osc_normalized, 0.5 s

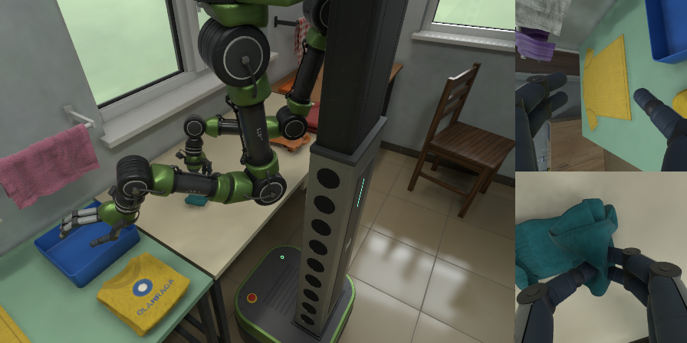R 396 73 214, 8 -32 -94, 22 -92 33, 5, tips 0 -11 142, 12 11 145, -12 12 145. L 333 562 387, 57 69 -44, -14 -45 -88, 70, tips 0 44 146, 12 -44 147, -12 -43 147. Base. Camera -326 715 979, 46 -64 -62, -82 -57 -3

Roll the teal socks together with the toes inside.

[-0.032, 0.134, -0.042, -0.378, -0.093, -0.001, 1.00, 0.000, 0.000, 0.000, 0.000, 0.000, 0.000, 0.000, 0.000, 0.000, 0.000, 0.000, 0.000, 0.000, 0.000, 0.000, -0.11, 0.000, 0.000, 0.000, 0.000, 0.000, 0.000, 0.000, 0.000, 0.000, 0.000, 0.000, 0.000]
